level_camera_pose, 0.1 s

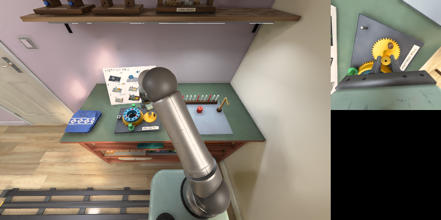R -121 643 516, 1 100 0, 52 0 -86, 25. Base. Head 0 50. Camera 724, 0 77 64, 100 0 0
R470661379501600500552500414025 B500500500 E500500

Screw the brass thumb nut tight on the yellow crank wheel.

R469661379501600500510500401023
